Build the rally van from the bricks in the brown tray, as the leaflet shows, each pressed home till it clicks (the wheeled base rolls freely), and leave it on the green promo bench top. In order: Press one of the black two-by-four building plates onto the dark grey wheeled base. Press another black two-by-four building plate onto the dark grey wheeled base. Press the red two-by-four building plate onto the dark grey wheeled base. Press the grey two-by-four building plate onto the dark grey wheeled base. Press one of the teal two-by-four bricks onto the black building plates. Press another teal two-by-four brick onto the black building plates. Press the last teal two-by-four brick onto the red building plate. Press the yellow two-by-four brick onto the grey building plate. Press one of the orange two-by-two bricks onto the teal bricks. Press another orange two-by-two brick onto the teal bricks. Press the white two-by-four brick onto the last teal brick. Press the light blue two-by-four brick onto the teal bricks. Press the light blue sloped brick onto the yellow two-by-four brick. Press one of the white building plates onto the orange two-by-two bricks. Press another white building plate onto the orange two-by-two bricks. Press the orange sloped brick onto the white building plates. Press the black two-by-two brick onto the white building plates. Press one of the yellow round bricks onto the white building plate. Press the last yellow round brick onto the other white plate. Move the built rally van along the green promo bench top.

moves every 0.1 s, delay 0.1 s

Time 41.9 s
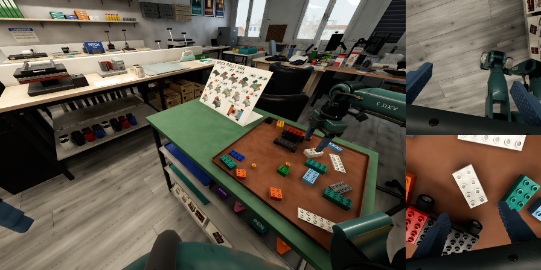C538 R612592355500600500490500401068e625534283 L407570272500600500598500521110e367538212 E487538

R502503462499534500500
R502503462499534501500
R503503462500534500500e507522464
R503503462500533500500e505525465
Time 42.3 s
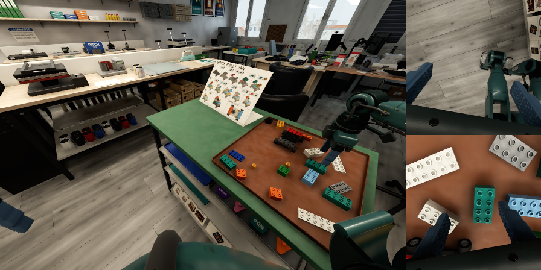C538 R614594338500600500442500418068e631542267 L407570272500600500598500521110e367538212 E487538

R502503463500533500500
R503503465499531500500
R503502468499528500500
R502501475499522500500e499508477
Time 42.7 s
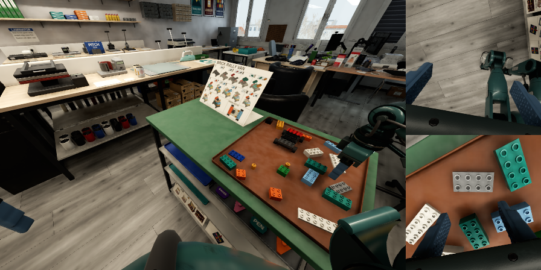C538 R615595322500600500411501454068e632552252 L407570272500600500598500521110e367538212 E487538

R501501483500515500500e499503484
R501501492500507500500
hold
R500500500
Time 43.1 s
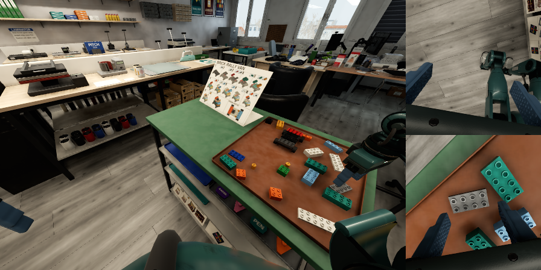C538 R616595316501600501404501472068e632554244 L407570272500600500598500521110e367538212 E487538

hold
R500501500500500500497
R503505500
R506509500
R505514500
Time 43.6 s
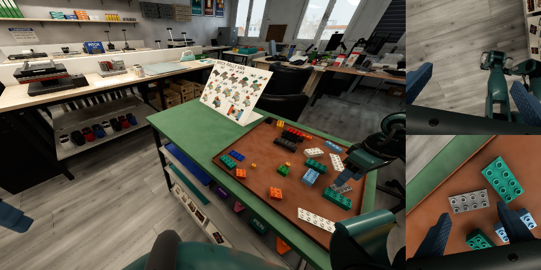C538 R616596316501600500404501471065e632554244 L407570272500600500598500521110e367538212 E487538

R502517500
R500515499
R500512499
R500507500500500501500
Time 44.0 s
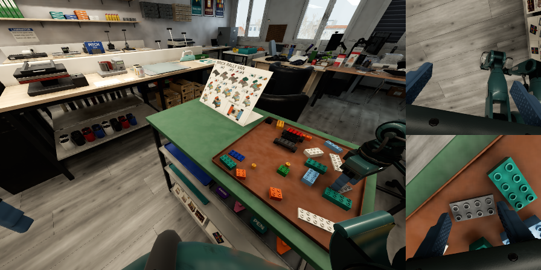C538 R618602316501600500404501472065e632554242 L407570272500600500598500521110e367538212 E487538

hold
R500500500500500500500
R500500500500500500460
R500500500500500500460
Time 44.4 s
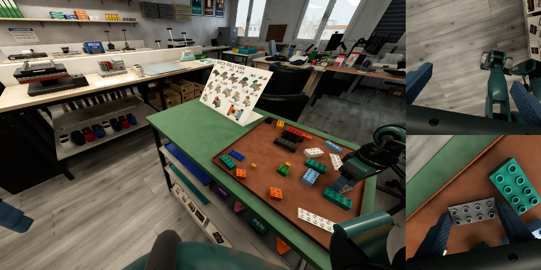C538 R618604316500600500404500472065e632554242 L407570272500600500598500521110e367538212 E487538

R500500500500500500460
R500500500500500500490
R500500500500500500490
R500500500500500500490
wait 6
R500490500
